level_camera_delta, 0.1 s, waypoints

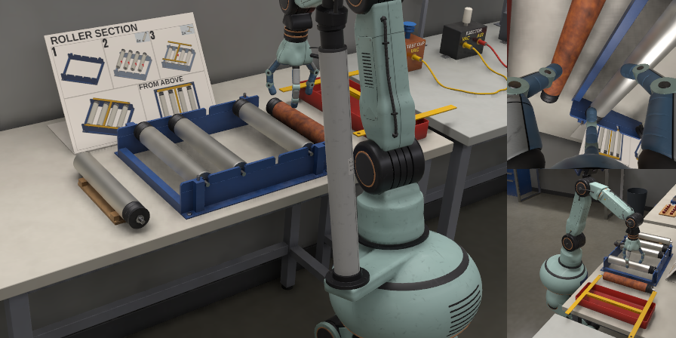R 133 821 1899, 1 100 0, -83 1 -56, 88, tips 0 -52 146, 45 26 146, -45 26 146. Base. Camera 953, 2 48 88, 100 -4 0

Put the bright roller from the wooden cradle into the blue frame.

R392496393499499501501t500500500i500501500m500500500 B500500500
